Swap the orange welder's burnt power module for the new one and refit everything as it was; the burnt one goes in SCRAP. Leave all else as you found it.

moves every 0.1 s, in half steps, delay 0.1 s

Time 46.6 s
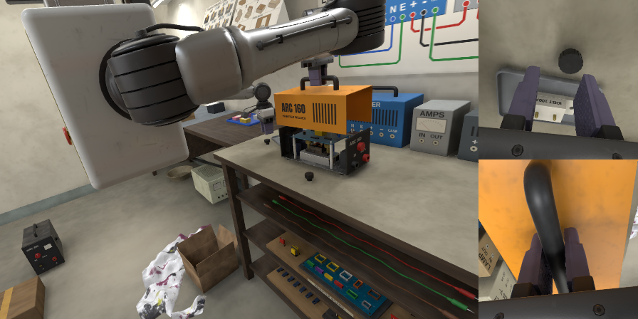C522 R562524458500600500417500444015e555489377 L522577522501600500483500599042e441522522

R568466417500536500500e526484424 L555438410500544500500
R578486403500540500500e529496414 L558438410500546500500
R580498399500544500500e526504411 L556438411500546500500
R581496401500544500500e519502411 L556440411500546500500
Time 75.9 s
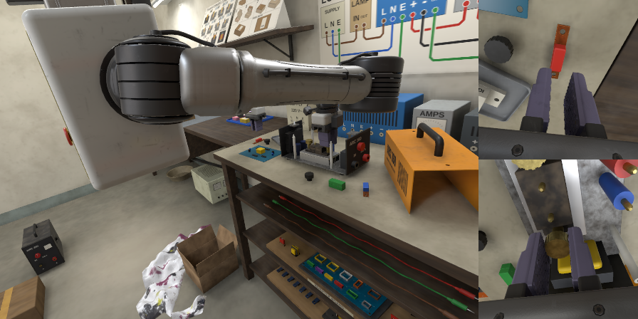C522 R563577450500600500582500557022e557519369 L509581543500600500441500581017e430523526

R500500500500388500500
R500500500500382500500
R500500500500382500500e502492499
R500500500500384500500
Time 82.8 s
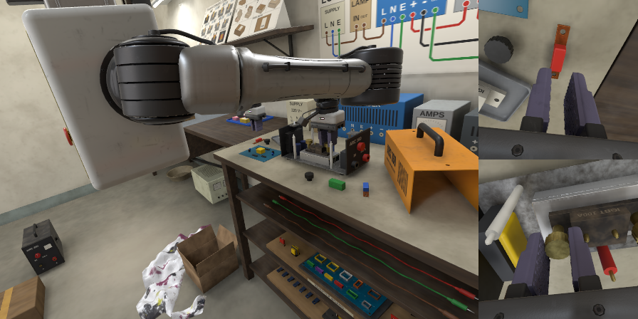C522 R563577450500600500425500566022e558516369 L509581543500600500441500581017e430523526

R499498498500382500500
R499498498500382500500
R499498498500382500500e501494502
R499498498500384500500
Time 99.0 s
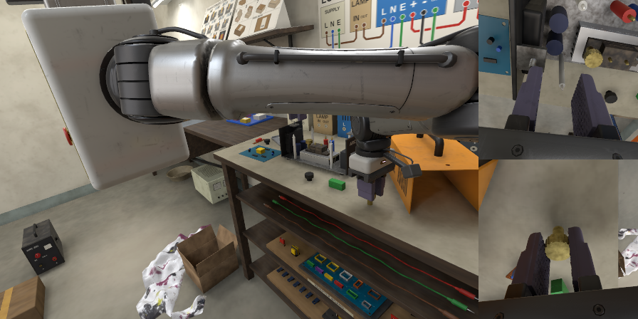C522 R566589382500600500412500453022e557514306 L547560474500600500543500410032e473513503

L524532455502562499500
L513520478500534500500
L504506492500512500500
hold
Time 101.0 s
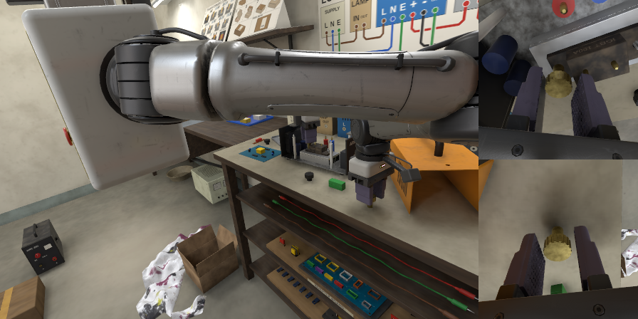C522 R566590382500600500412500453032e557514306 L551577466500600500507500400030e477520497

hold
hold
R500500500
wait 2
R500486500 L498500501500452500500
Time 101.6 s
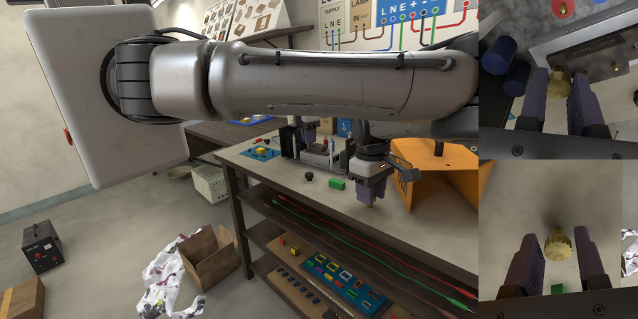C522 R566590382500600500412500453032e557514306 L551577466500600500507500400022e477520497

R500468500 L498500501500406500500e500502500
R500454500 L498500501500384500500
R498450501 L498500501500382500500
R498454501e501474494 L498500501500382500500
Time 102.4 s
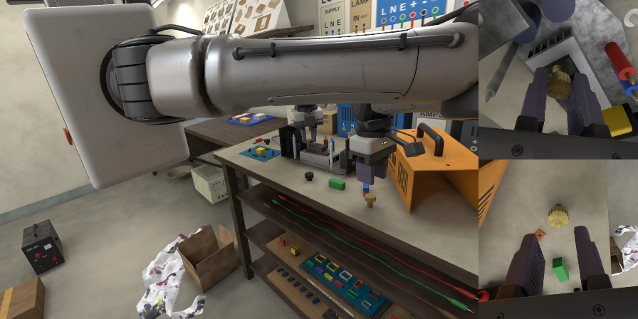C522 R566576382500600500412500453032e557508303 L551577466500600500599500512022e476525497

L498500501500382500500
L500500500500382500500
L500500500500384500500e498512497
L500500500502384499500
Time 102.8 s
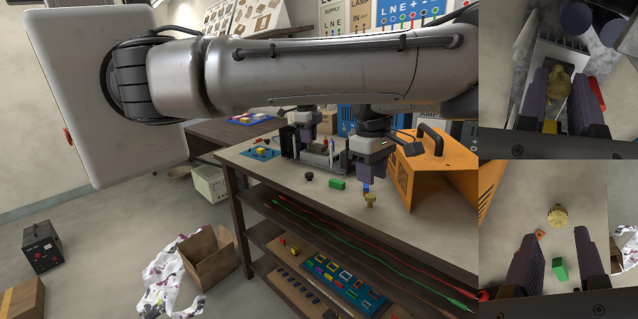C522 R566576382500600500412500453032e557508303 L551577466500600500556500583022e476528496

L498500501500382500500
L498500501500382500500
L498500501500382500500e498512497
L500500500500382500500
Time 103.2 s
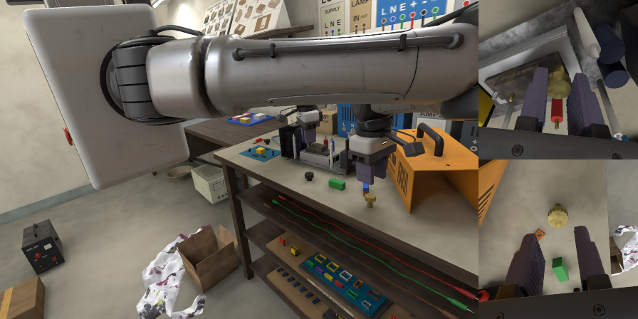C522 R566576382500600500412500453032e557508303 L551577466500600500474500596022e475531495

L500500500500382500500
L500500500500382500500
L498500501500382500500
L498500501500382500500e497518492
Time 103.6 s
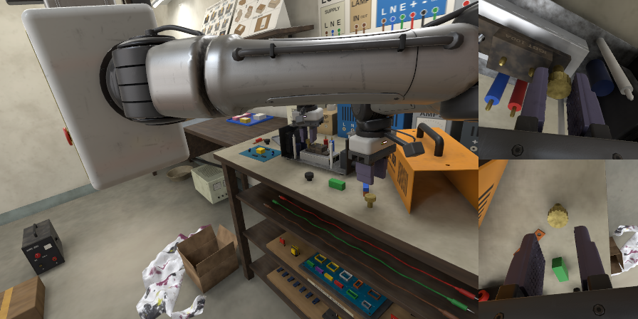C522 R566576382500600500412500453032e557508303 L551577466500600500415500553022e475534493

L498500501500382500500
L498500501500382500500
L498500501500390500510
L498500501500430500500
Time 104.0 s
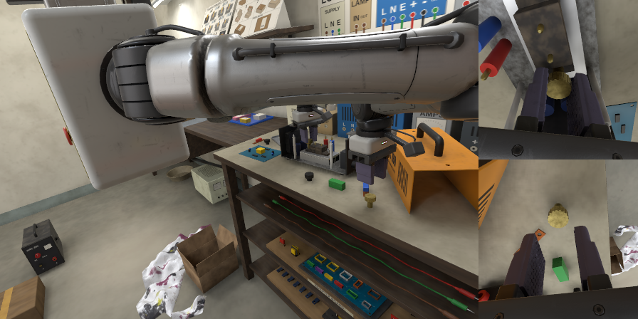C522 R566576382500600500412500453032e557508303 L551577466500600500408500462022e474540490

L498500501500474500500e500500500
L498500501500496500500
hold
hold
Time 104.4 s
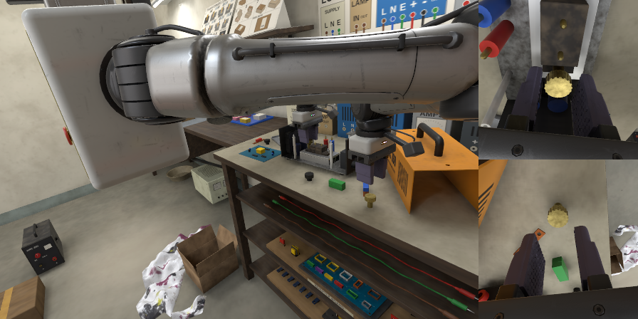C522 R566576382500600500412500453032e557508304 L551577466500600500413500451032e474540490

L502502499500508500500
L500502500500548500500
L500500500500592500500
L500498500500614500500
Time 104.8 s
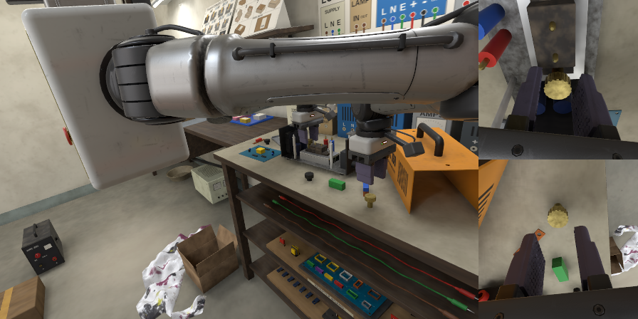C522 R566576382500600500412500453032e557508304 L551577466500600500402500482032e474538491

L500500500500616500500e503474515
L500500500500618500500
L500500503500618500500
L500500500500618500500
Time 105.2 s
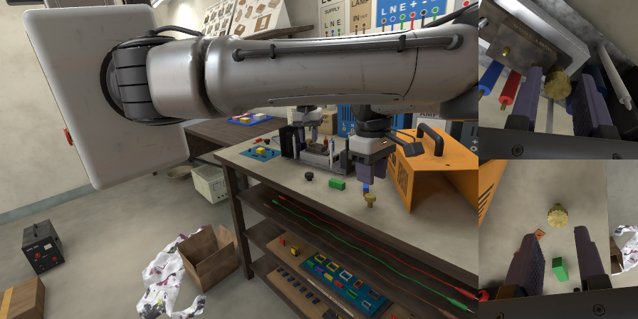C522 R566576382500600500412500453032e557508303 L551577466500600500416500554032e474535493

L500500500500616500500
L500500500500618500500e503478508
L500500500500618500500
L500498500500618500500
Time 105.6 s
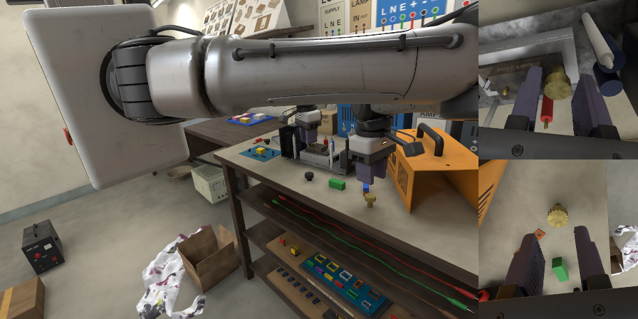C522 R566576382500600500412500453032e557508303 L551577466501600500497500600032e475530495

L500500500501616502500
L500500500500616500500
L502500499500618500500e504480505
L500500500500618500500
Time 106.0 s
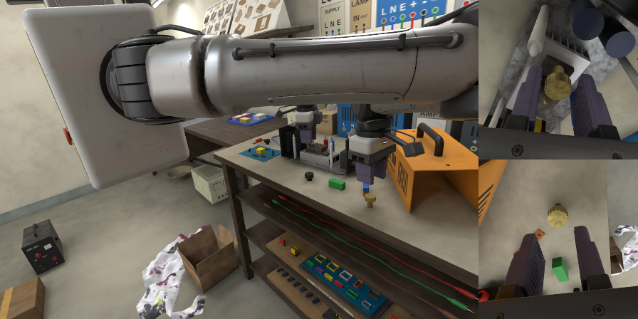C522 R566576382500600500412500453032e557508304 L551577466500600500573500568032e476527496

L500498500500618500500
L500498500500618500500
L500500500500618500500
L500502500500618500500e502484503
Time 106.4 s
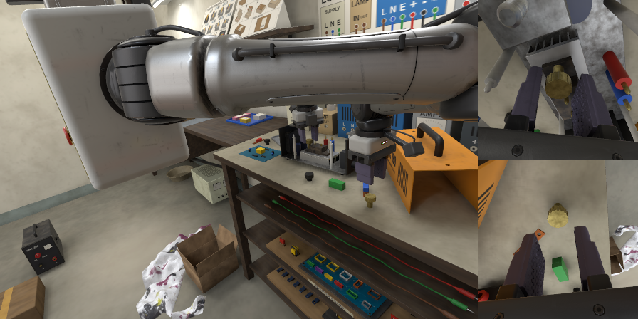C522 R566576382500600500412500453032e557508303 L551577466500600500599500489032e476524497

L500500500500618500500
L500500500502618499500
L500500500500618500500
L500500500500616500500
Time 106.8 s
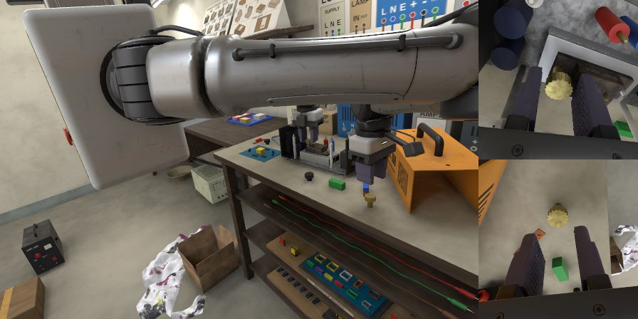C522 R566576382500600500412500453032e557508303 L551577466500600500556500417032e476522497

L500498500500610500468e500488503
L500498500500570500500
L500500500500526500500
hold
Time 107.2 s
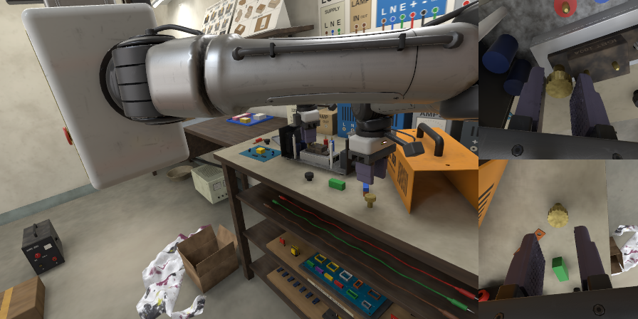C522 R566576382500600500412500453032e557508304 L551577466500600500507500400023e477520497

hold
hold
L498502501500492500500
L498502501500452500500
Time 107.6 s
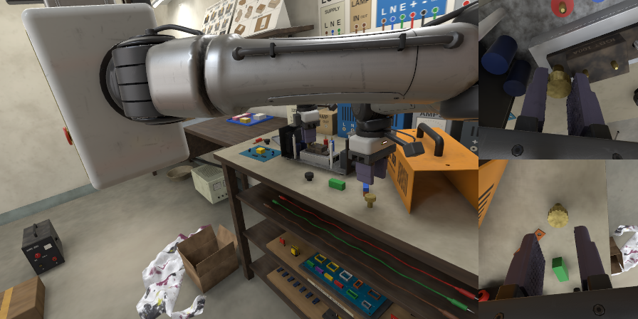C522 R566576382500600500412500453032e557508304 L551577466500600500509500400022e477520497

L498502501500408500500
L498502501500386500500e500504500
L500502500500382500500
L498502501500382500500
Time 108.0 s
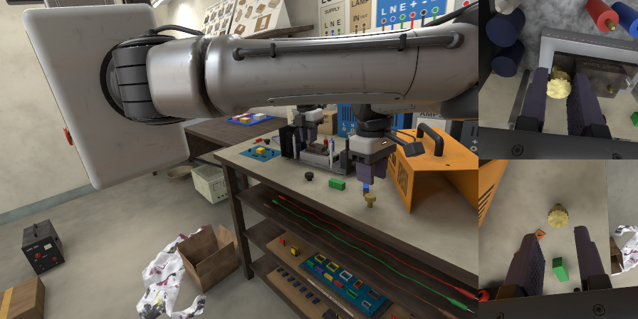C522 R566576382500600500412500453032e557508303 L551577466500600500573500432022e476521497

L498502501500380500500
L498502501500382500500
L498502501500382500500e500508497
L498502501500380500500
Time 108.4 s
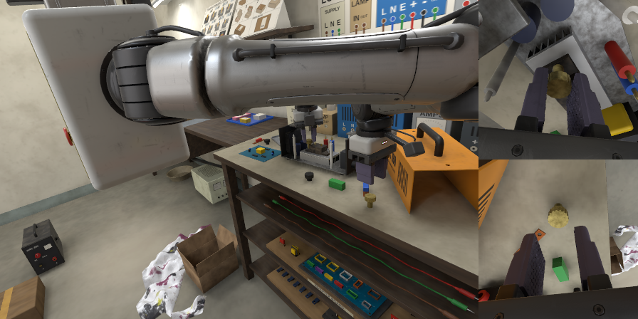C522 R566576382500600500412500453032e557508303 L551577466500600500599500511022e476524497

L498502501500382500500
L498502501500382500500
L498502501500382500500
L498502501500382500500
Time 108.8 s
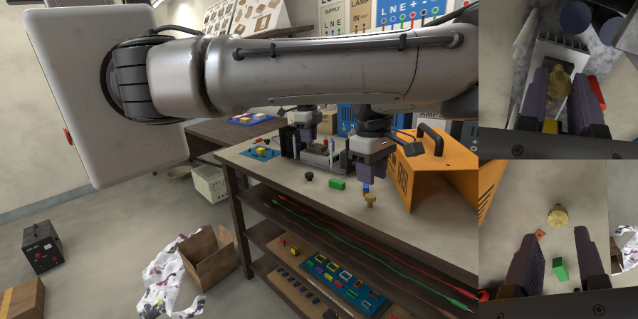C522 R566576382500600500412500453032e557508303 L551577466500600500556500583022e476527496

L498502501500380500500e496512498
L498502501500382500500
L498502501500382500500
L498502501500382500500
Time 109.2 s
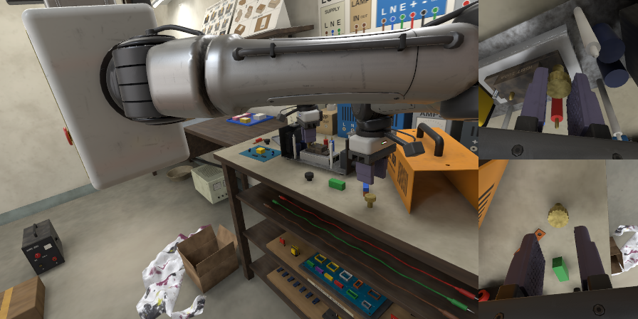C522 R566576382500600500412500453032e557508303 L551577466500600500474500597022e475530495

L498502501500382500500
L498502501502382499500e498516494
L498502501500382500500
L498502501500382500500
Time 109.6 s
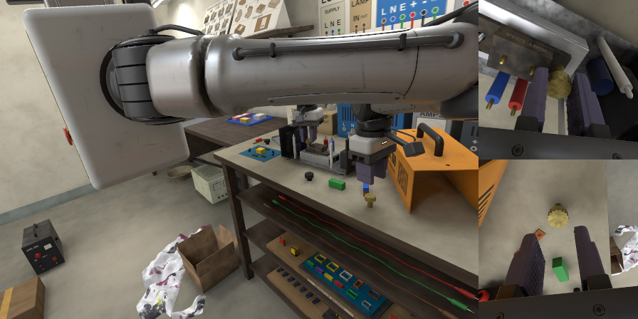C522 R566576382500600500412500453032e557508304 L551577466500600500410500543022e474534493

L498502501500382500500
L498502501500382500500e497520490
L498502501500390500510
L498502501500430500500
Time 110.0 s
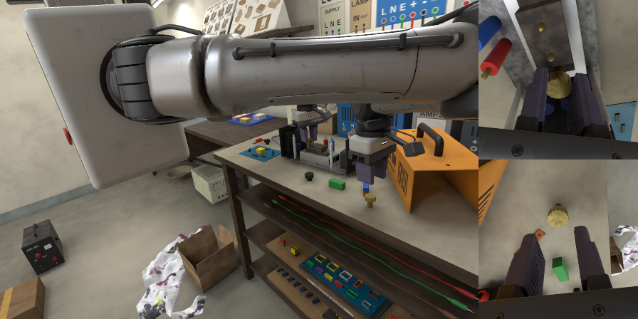C522 R566576382500600500412500453032e557508304 L551577466500600500404500470022e474538492

hold
L498502501500496500500
hold
hold
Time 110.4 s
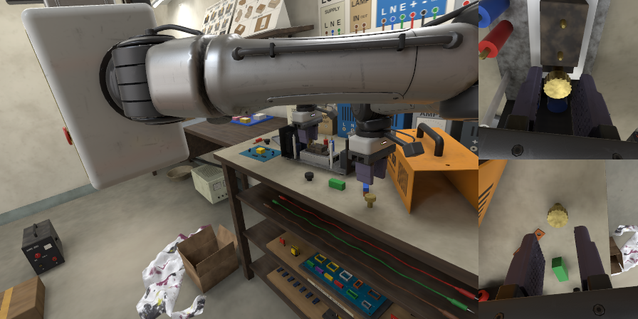C522 R566576382500600500412500453032e557508304 L551577466500600500413500451032e474540491

hold
hold
hold
L500500500500548500500
L502502499500596500500
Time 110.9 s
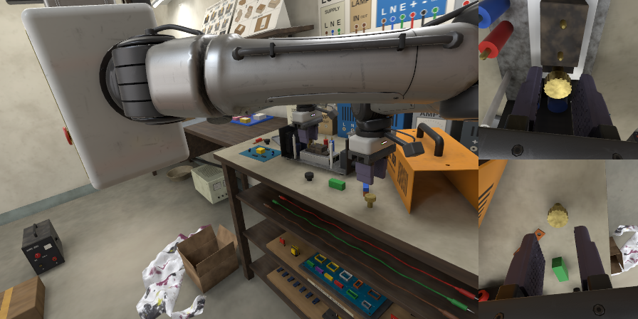C522 R566576382500600500412500453032e557508304 L551577466500600500411500454032e474539491

L500502500500616500500e503476515
L500500500500616500500
L501498502500616500500
L500500500500618500500
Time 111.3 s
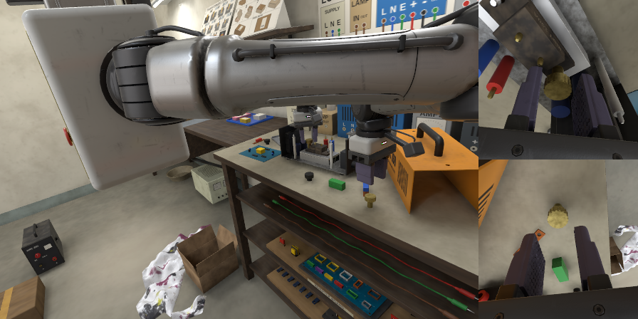C522 R566576382500600500412500453032e557508303 L551577466500600500406500535032e475534493

L499502498500618500500e502480509
L499500498500618500500
L501498502500618500500
L501500502500618500500
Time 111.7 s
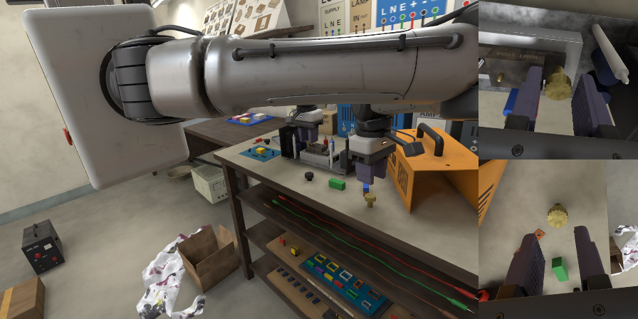C522 R566576382500600500412500453032e557508303 L551577466500600500466500594032e475531495

L500500500500616500500e505478506
L500500500501616502500
L500498500500618500500
L499500498500618500500
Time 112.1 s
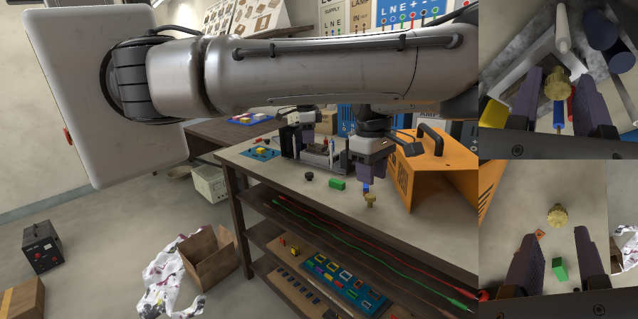C522 R566576382500600500412500453032e557508303 L551577466500600500538500592032e475527496

L497500500500616500500
L500500500500618500500e501484504
L503500500500618500500
L501500502500618500500
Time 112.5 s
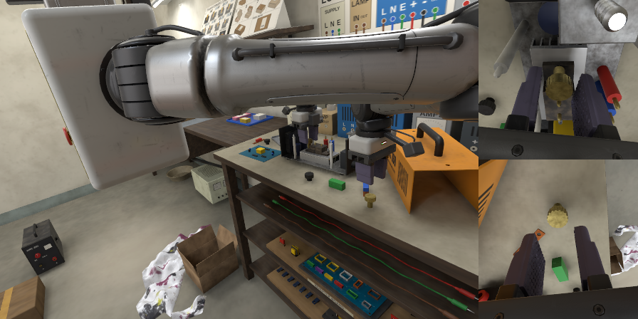C522 R566576382500600500412500453032e557508303 L551577466500600500598500520032e476524497

L499500498500618500500
L499498498500618500500e502484503
L500500500502618499500
L501500502500616500500
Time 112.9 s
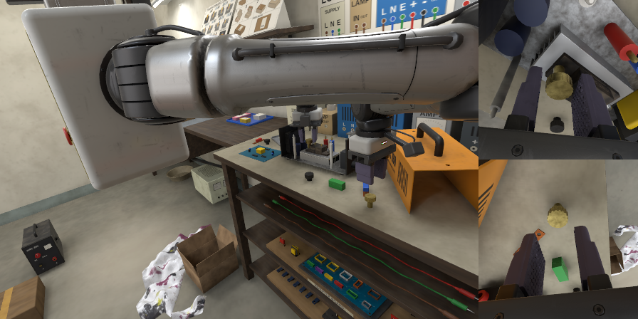C522 R566576382500600500412500453032e557508303 L551577466500600500579500439032e476522497

L500500500500618500500
L502498499500610500468e503486500
L500500500500570500500
hold
